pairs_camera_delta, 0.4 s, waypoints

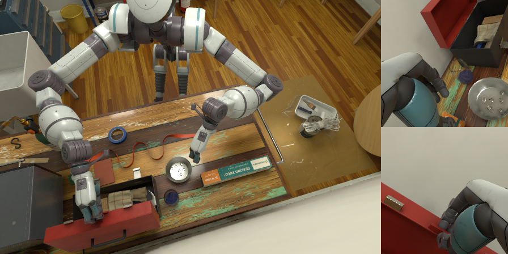R -355 330 792, 14 85 51, 22 47 -85, 4, tips 22 49 150, 30 74 153, 6 74 153. L 37 120 1003, 2 50 87, 42 -79 45, 39, tips 21 -28 153, 30 -88 154, 6 -88 155. Base. Camera 1192, 0 -44 -90

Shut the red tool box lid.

R: position x=-8 y=-22 z=+19 rotation rx=-4.2 ry=+1.2 rz=-0.6 grip=-3 thumb thumb_x=+0 thumb_y=+2 thumb_z=-1 index index_x=+0 index_y=-3 index_z=+0 middle middle_x=+0 middle_y=-1 middle_z=-1 | L: position x=+0 y=+0 z=+0 grip=-1 thumb thumb_x=+0 thumb_y=+0 thumb_z=+0 | base forward=-1 left=+0 turn_left=+0.0
